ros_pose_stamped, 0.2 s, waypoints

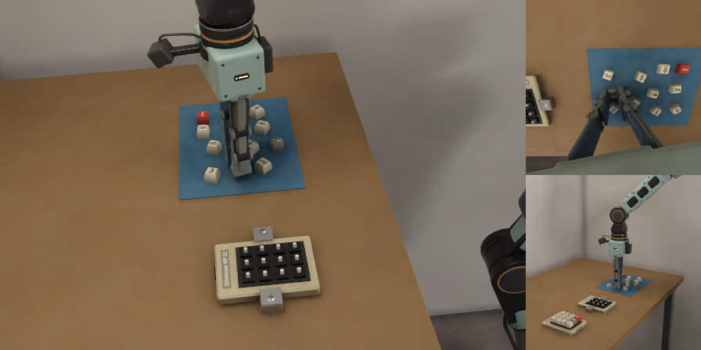R 601 -3 30, 0 1 -100, 27 -96 -1, 16. Base. Camera 592 695 590, -3 -76 -65, -100 7 -4
pose: {position: {x: 0.6013, y: -0.0035, z: 0.0296}, orientation: {x: -0.991, y: -0.136, z: -0.001, w: 0.003}}
gripper: {position: 0.0164}
base: {forward: 0.0000, left: 0.0000, turn_left: 0.000}

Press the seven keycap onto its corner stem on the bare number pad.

pose: {position: {x: 0.6012, y: -0.0042, z: 0.0341}, orientation: {x: -0.991, y: -0.136, z: -0.001, w: 0.003}}
gripper: {position: 0.0123}
base: {forward: -0.0001, left: 0.0000, turn_left: 0.000}
